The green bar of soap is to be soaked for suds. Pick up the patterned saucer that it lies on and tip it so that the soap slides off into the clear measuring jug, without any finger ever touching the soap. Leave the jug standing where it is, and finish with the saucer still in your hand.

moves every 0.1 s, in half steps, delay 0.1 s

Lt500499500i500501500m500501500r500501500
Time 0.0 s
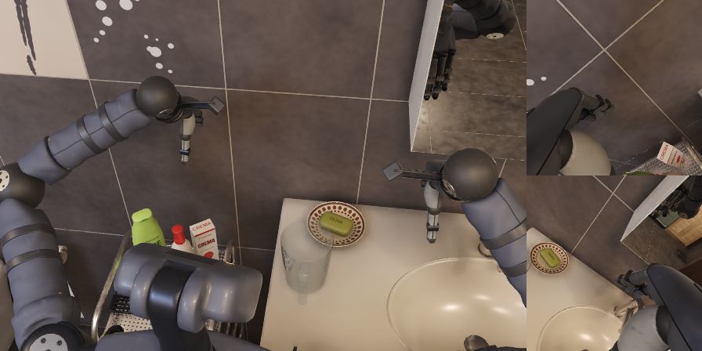C545 R569693420500600500513500599096t515488623i521606624m504606625r487607622l472604602e607694348 L457706482500600500487500401096t515512623i521394624m504394625r487393622l472396602e383691434

L504502500502502499500t500491501i500509501m500509500r500509500l500507504
L511508499503506498500t500489501i500513501m500512500r500512500l500509505
L521518497504510495500t500485501i500514501m500512500r500512500l501509504
L536528498508516493500t500487500i500512500m500512500r500512500l501510504
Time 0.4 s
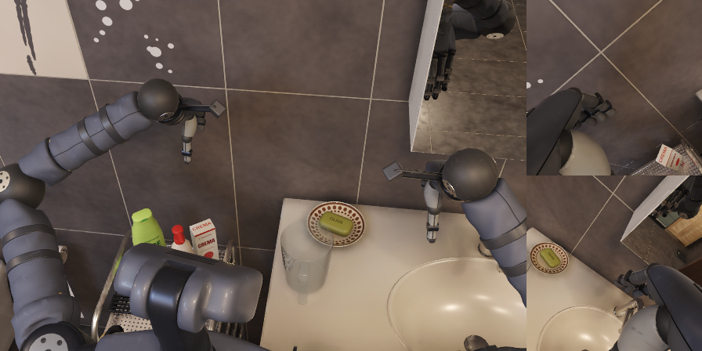C545 R569693420500600500513500599096t515488623i521606624m504606625r487607622l472604602e607694348 L459708482501600502484502401083t515503624i521406625m504404625r488403622l472403606e383692434

L549540498511524491500t500488500i500511500m500512500r500512500l500508503
L559550494515528489500t500487500i500511500m500512500r500512500l500513502
L562556495515530489500t500488500i500512500m500512500r500512500l500513500
L563560497514530488500t500490500i500512500m500512500r500512500l500510499
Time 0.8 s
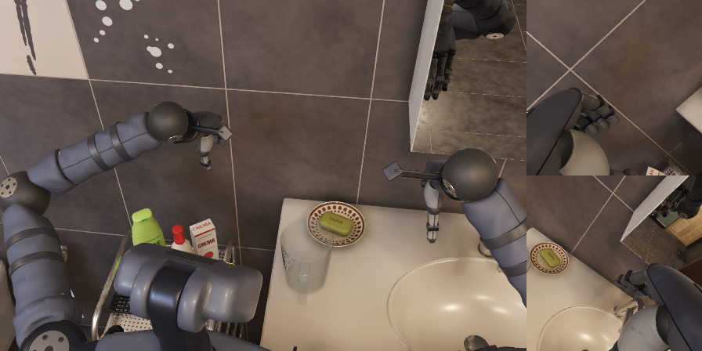C545 R569693421500600500513500599096t515488623i521606624m504606625r487607622l472604602e607694348 L470717482509599510467512406053t515487624i521420626m504418625r488418622l473417610e383699436

L564562499514530488500t500491500i500513500m500512500r500512500l500509499
L564566499515530487500t500491500i500513500m500512500r500512500l500512500e506548506
L564570499515530487500t500490500i500506500m500512500r500511500l500513500
L563574497516530488500t500490500i500506500m500505500r500505500l500505500
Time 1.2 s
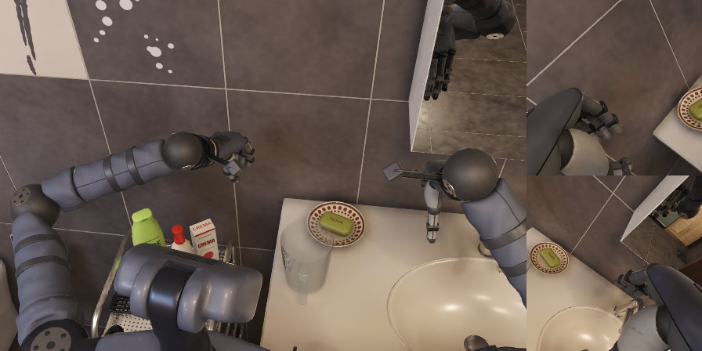C545 R569693421500600500513500599096t515488623i521606624m504606625r487607622l472604602e607694348 L484731482520596517448525418026t515475625i521436626m504433626r488433622l472431609e385710438

L562576500515530489500t500496500m500504500r500504500l500504500
L562578500514528488500t500496500
L560578501514528488500t500494498i500504498m500504499
L560580501514528488500t500498500i500500499m500501500e522554499
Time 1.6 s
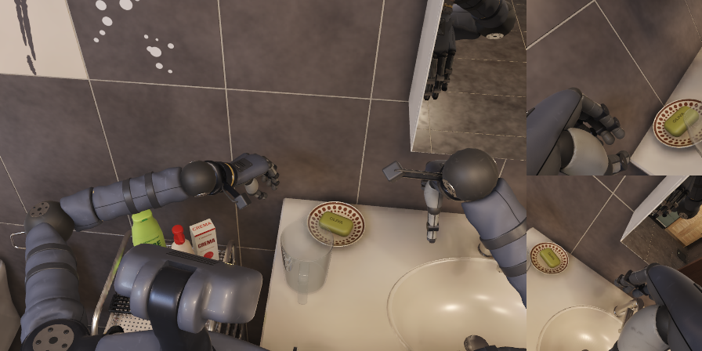C545 R569693421500600500513500599096t515488623i521606624m504606625r487607622l472604602e607694348 L499747482532592521434538435014t515468625i521440626m504439626r488438622l472437609e388723439

L557582503515526489500i500499500
L555584504513526490500
L550582504511524491500
L544574505510520490500
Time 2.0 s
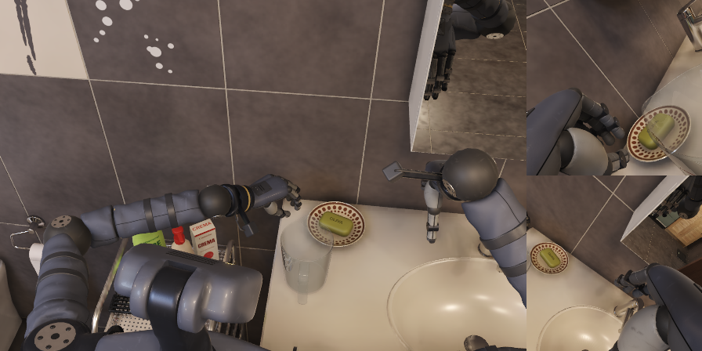C545 R569693420500600500513500599096t515488623i521606624m504606625r487607622l472604602e607694348 L511765482543587523426549453012t515467625i521439625m504440625r488439622l472437609e394734439

L537564504509516492500
L529552502508514493500
L520536503504510495500
L510524501503504498500
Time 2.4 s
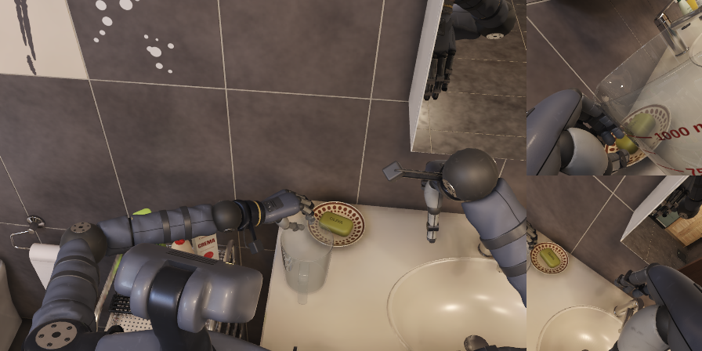C545 R569693421500600500513500599096t515488623i521606624m504606625r487607622l472604602e607694348 L519778483551583522424555466012t515467625i521439625m504440626r488439622l472437609e401740439

L507510501502502499500
hold
hold
L500502500
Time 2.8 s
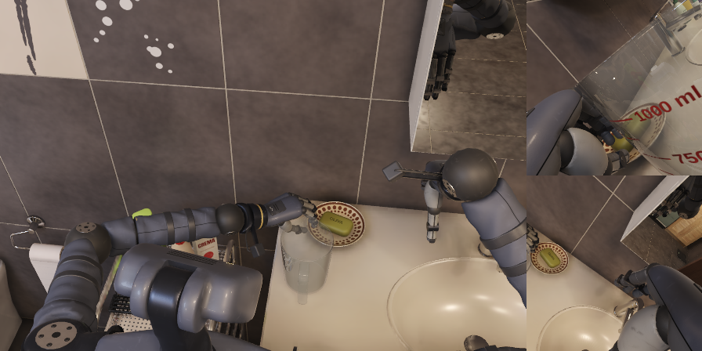C545 R569693420500600500513500599096t515488623i521606624m504606625r487607622l472604602e607694348 L521780483551583522424556467012t515467625i521439625m504440626r488439622l472437609e403740439

L501512502
L506524503
L509534504
L509534504
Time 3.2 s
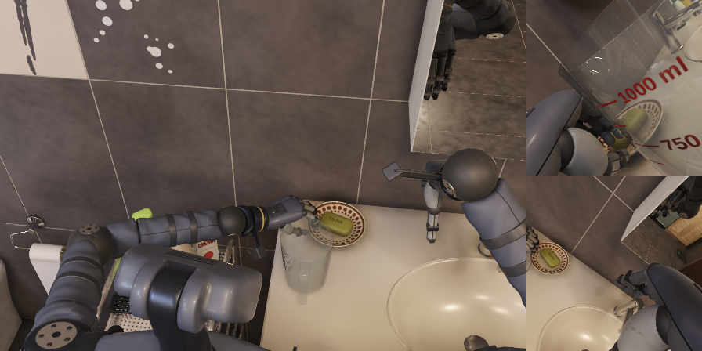C545 R569693420500600500513500599096t515488623i521606624m504606625r487607622l472604602e607694348 L521784484551583522424556467012t515467625i521439625m504440626r488439622l472437609e404741439

L509528504
L506522503
L505514502
L504508502
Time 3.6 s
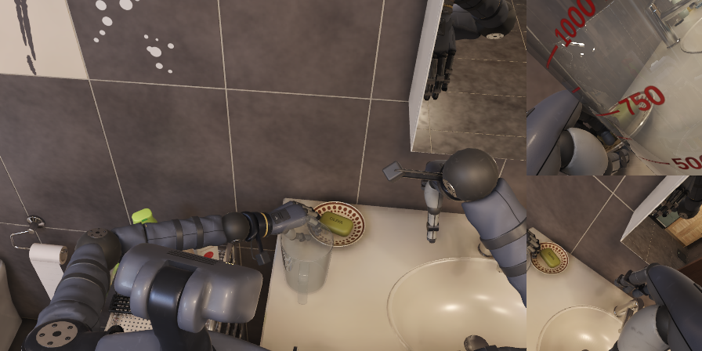C545 R569693420500600500513500599096t515488623i521606624m504606625r487607622l472604602e607694348 L523789484551583522424556467012t515466624i521439625m504440626r488439622l472437609e408744438

L503506501
Lt500502500
Lt499503500
Lt499504501
L501502502t500499501i500504500m500505500r500505500l500504500
L502502503i500505500l500505500
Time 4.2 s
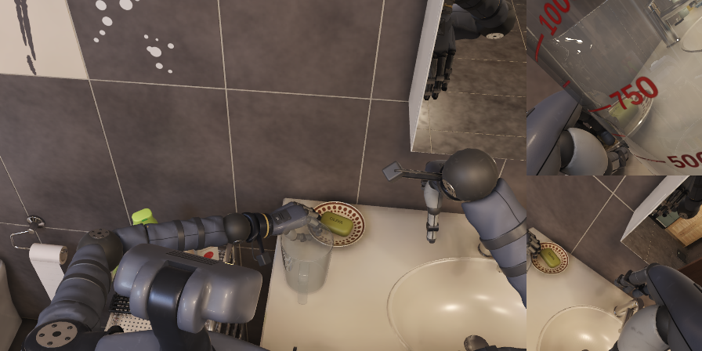C545 R569693420500600500513500599096t515488623i521606624m504606625r487607622l472604602e607694348 L524790485551583522424556467010t515465624i521439625m504440626r488439622l472437609e409744438

L504502502t500497501i500505500m500506500r500506500l500505500
L505502502t500496500i500504500m500500499r500500499l500505500
L504502502t500495500i500499500l500505500
L504502502t500492497i500504498m500503499r500501499l500505500
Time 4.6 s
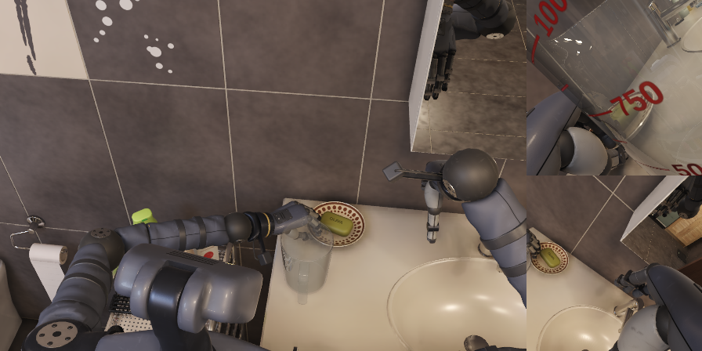C545 R569693420500600500513500599096t515488623i521606624m504606625r487607622l472604602e607694348 L524790485551583522424556467003t515463625i521444626m504445626r487443622l472443609e410744438

L503502501499500498500t502480491i499512495m500507498
L502500499502500495500t504469484i499519492m501511496r501504499
L499498498504500491500t504466481i499519491m501510495r501504499
L496490498508500482500t503467482l501501500
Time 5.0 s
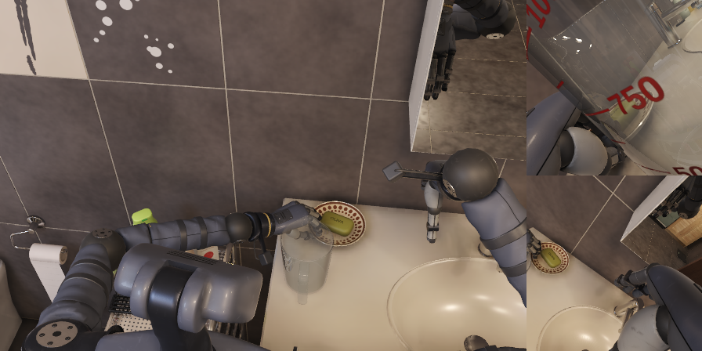C545 R569693421500600500513500599096t515488623i521606624m504606625r487607622l472604602e607694348 L525790485553582523425557467000t516460624i522446625m504445625r488443621l472448609e410745438

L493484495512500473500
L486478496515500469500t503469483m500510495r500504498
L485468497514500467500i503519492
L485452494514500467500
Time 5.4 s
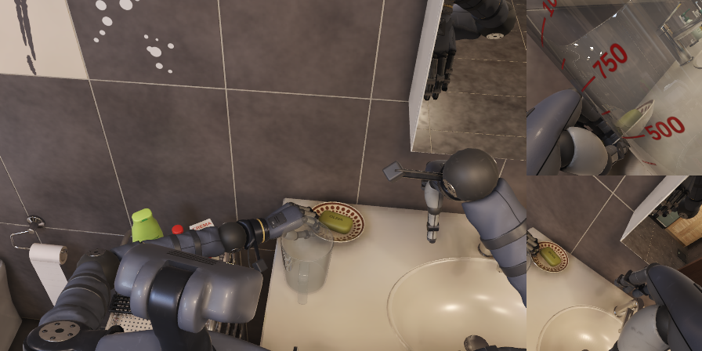C545 R569693420500600500513500599096t515488623i521606624m504606625r487607622l472604602e607694348 L524786485566569529436572473000t516458623i516446624m505446625r488444621l473449609e406756432

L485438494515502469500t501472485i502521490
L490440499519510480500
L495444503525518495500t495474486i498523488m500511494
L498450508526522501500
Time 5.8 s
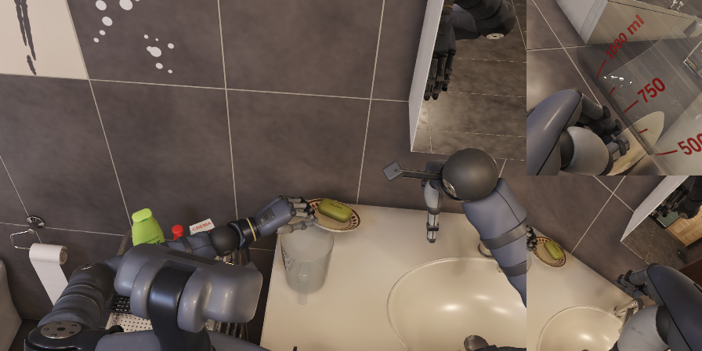C545 R569693421500600500513500599096t515488623i521606624m504606625r487607622l472604602e607694348 L522774484579551533452586484000t522456622i523443626m504446625r488446620l473449609e402759429

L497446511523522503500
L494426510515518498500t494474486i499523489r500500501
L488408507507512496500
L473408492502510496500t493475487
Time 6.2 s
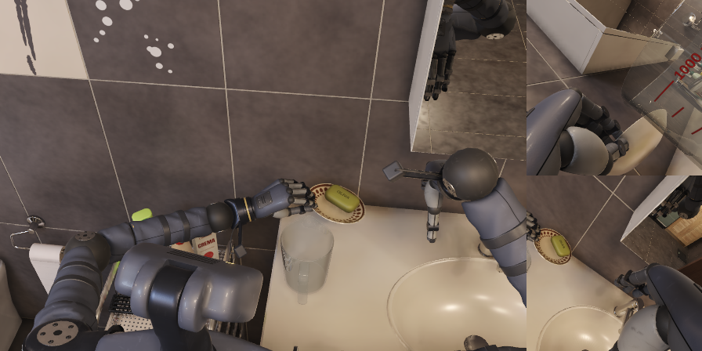C545 R569693421500600500513500599096t515488623i521606624m504606625r487607622l472604602e607694348 L521762486583547529450586505000t520456622i520443626m502446625r488448620l473449609e402743437

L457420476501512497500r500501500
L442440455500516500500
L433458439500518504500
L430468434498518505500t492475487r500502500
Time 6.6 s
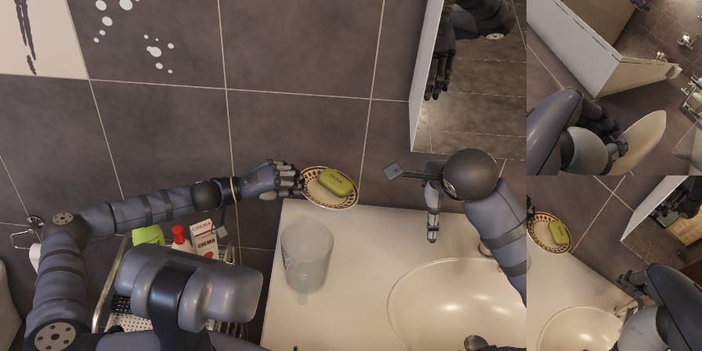C545 R569693421500600500513500599096t515488623i521606624m504606625r487607622l472604602e607694348 L513745481586546521451587510000t520456622i519443626m502446625r488448620l473449609e391731439

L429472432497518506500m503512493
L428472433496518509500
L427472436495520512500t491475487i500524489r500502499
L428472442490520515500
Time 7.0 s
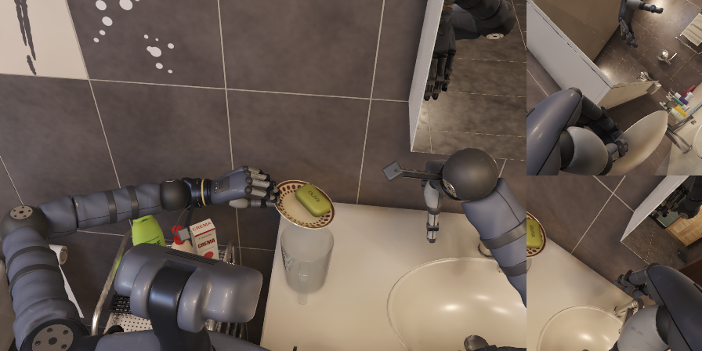C545 R569693421500600500513500599096t515488623i521606624m504606625r487607622l472604602e607694348 L498739466585552509447584515000t519456622i519443626m505446625r488449620l473449609e375719433

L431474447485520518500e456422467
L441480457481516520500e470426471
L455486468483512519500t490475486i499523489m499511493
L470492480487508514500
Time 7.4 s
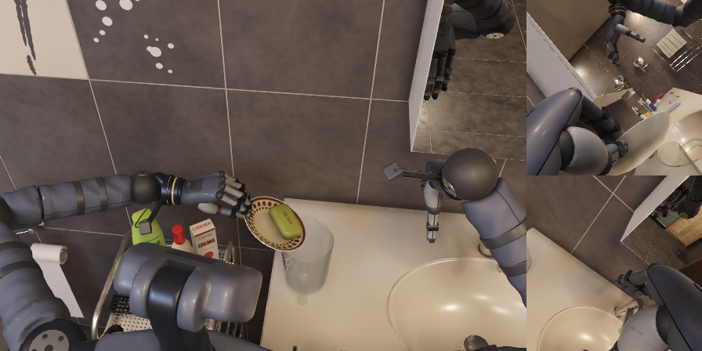C545 R568693420500600500513500599096t515488623i521606624m504606625r487607622l472604602e607694348 L483734454578562493439578515000t519457623i520444626m506446625r488450620l473449609e365704426

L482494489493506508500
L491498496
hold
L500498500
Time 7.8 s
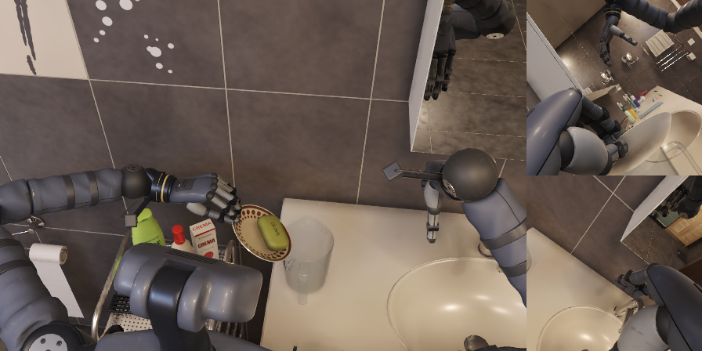C545 R569693421500600500513500599096t515488623i521606624m504606625r487607622l472604602e607694348 L478733451572567486434574513000t519457623i521444626m505446625r487449620l473449609e364698424

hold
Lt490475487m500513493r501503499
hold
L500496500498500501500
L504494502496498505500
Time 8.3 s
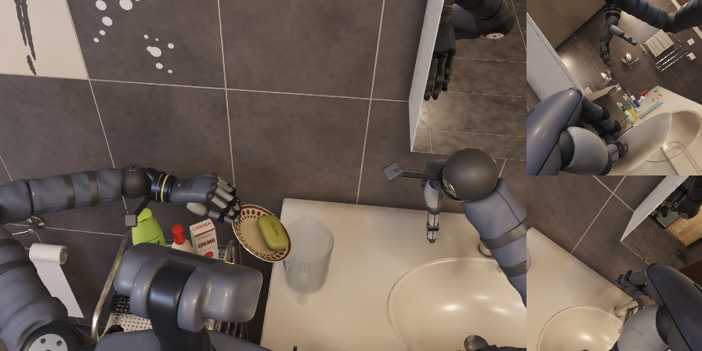C545 R569693421500600500513500599096t515488623i521606624m504606625r487607622l472604602e607694348 L478733451572568485434574513000t519457623i521444626m507446625r488449621l473449609e364698424

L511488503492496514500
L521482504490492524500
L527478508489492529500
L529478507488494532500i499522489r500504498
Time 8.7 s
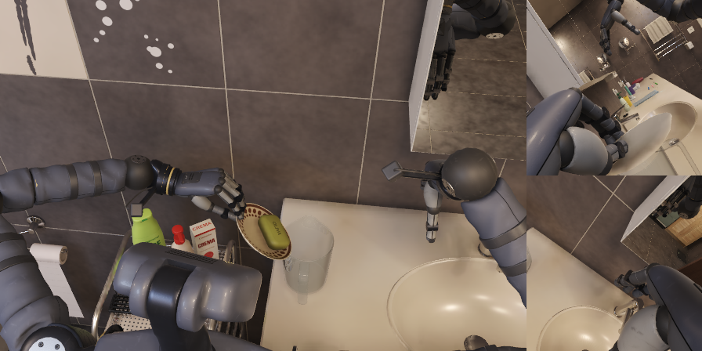C545 R568693421500600500513500599096t515488623i521606624m504606625r487607622l472604602e607694348 L481731452563576484424565506000t518457623i521444626m507446625r488449621l473449609e367691424

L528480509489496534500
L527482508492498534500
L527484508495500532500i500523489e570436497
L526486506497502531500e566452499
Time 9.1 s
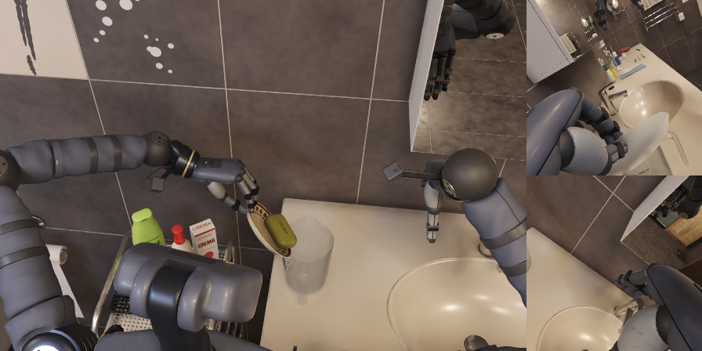C545 R569693421500600500513500599096t515488623i521606624m504606625r487607622l472604602e607694348 L486728453543588479410544500000t518457623i519444626m507446625r487450620l473449609e381674425

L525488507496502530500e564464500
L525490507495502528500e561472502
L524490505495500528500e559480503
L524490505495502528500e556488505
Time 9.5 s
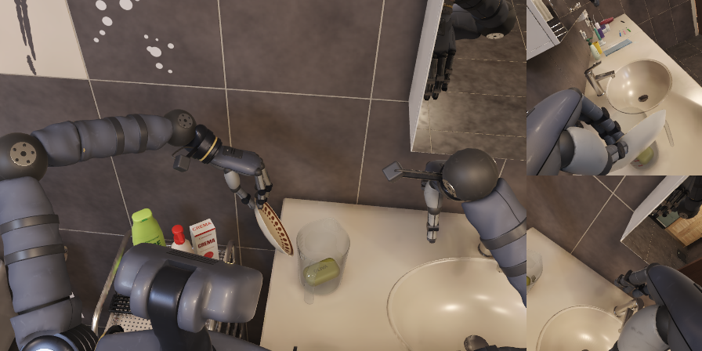C545 R569693421500600500513500599096t515488623i521606624m504606625r487607622l472604602e607694348 L491725455522594475403522500000t518458623i520445626m507447625r487450620l473449609e395665425

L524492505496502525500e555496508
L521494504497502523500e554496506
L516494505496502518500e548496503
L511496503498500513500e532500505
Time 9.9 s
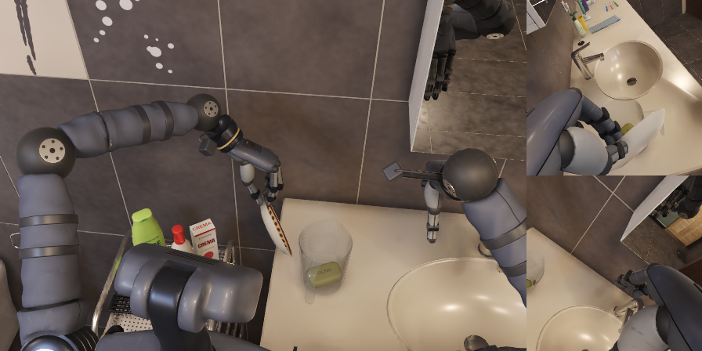C545 R569693421500600500513500599096t515488623i521606624m504606625r487607622l472604602e607694348 L495724456503596472400504501000t518458623i520445626m507447625r487450620l473449609e407663426

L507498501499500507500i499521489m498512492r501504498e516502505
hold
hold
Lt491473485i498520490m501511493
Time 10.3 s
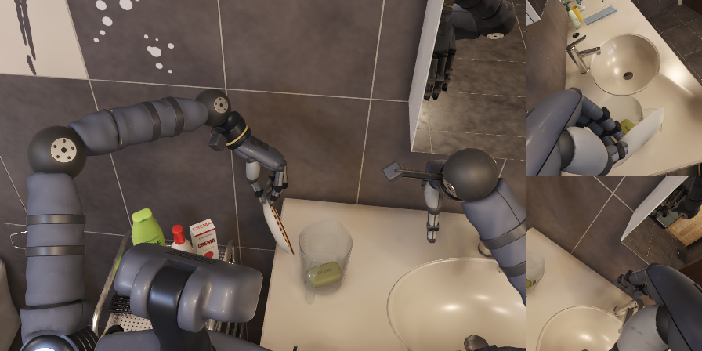C545 R569693421500600500513500599096t515488623i521606624m504606625r487607622l472604602e607694348 L496724456498596471400499502000t518458623i521445625m503447624r488450620l473449609e411663426

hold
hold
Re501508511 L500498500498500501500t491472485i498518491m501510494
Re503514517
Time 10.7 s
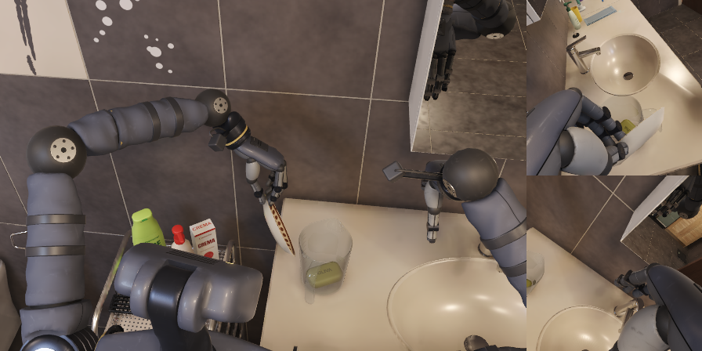C545 R569693420500600500513500599096t515488623i521606624m504606625r487607622l472604602e607694348 L496724456499596471400499502000t518459623i522446625m504447624r488450620l473449609e411663426

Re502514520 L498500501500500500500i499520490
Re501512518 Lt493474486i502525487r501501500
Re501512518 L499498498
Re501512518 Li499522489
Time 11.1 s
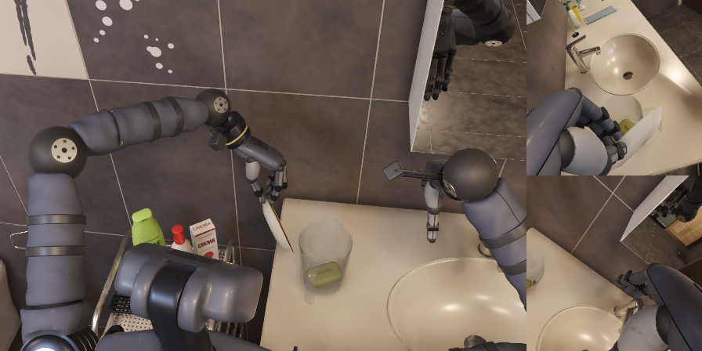C545 R569693421500600500513500599096t515488623i521606624m504606625r487607622l472604602e607697352 L496724456498596471400499502000t517458623i521445625m504447624r488450620l473449609e411663426

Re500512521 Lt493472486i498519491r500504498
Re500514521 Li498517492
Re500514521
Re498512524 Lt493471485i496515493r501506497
